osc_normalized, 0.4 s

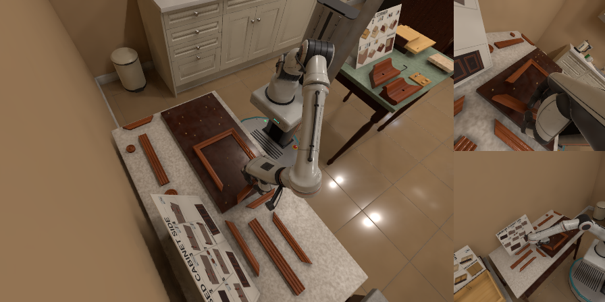R 576 307 75, 1 1 -100, -1 -100 -2, 0, tips 24 50 155, 26 78 156, 9 64 88, -14 60 79, -31 60 72. Base. Camera 907 449 873, -38 -35 -86, -76 64 7

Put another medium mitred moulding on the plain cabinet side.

[0.036, -0.260, -0.059, -0.007, 0.003, -0.322, 1.00, 0.000, 0.000, 0.000, 0.000, 0.000, 0.000, 0.000, 0.000, 0.000, 0.000, 0.000, 0.000, 0.000, 0.000, 0.000, 0.000, 0.000, 0.000]
